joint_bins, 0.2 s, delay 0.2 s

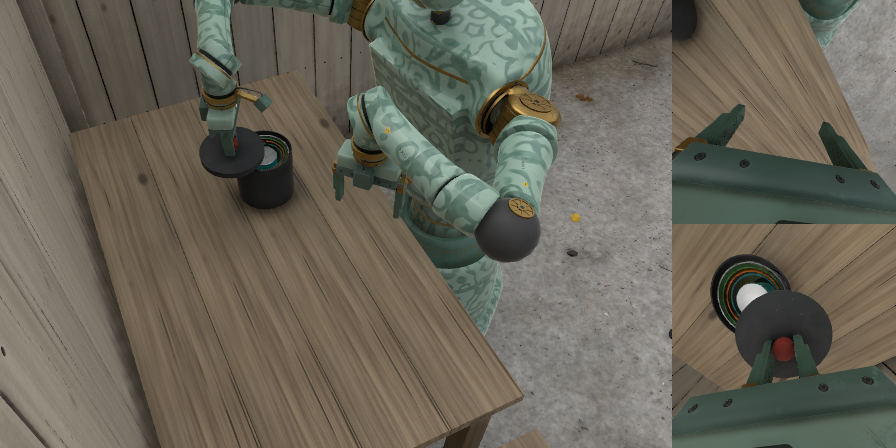R joints 117 33 -96 99 141 -115 138, 507 -145 181, -3 -5 -100, 57 82 -6, 27. L joints 117 44 -85 132 145 -115 161, 371 151 195, 1 0 -100, -56 83 0, 104. Torso joints 236. Base. Camera 866 805 1090, -35 -54 -76, -84 55 0

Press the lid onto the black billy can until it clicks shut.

129 126 126 131 128 129 132 34 128 128 128 128 128 128 128 241 128 128 128 128
